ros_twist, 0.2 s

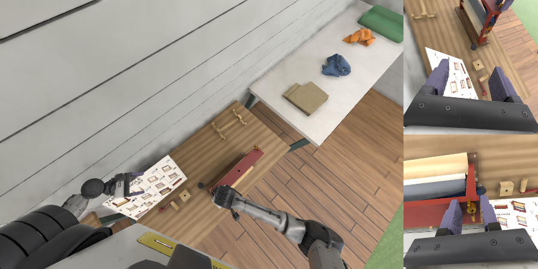R 222 -77 294, 0 0 -100, -91 42 0, 33. L 145 292 410, 41 -71 -57, -86 -50 0, 70. Base. Camera 213 19 1102, 34 13 -93, 35 -94 0

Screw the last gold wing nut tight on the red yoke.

right_twist: {linear: {x: -0.003, y: -0.002, z: -0.001}, angular: {x: 0.00, y: 0.00, z: 0.00}}
right_gripper: {position: 0.048}
left_twist: {linear: {x: 0.000, y: 0.000, z: 0.000}, angular: {x: 0.00, y: 0.00, z: 0.00}}
left_gripper: {position: 0.070}
cmd_vel: {linear: {x: 0.000, y: 0.000}, angular: {z: 0.00}}
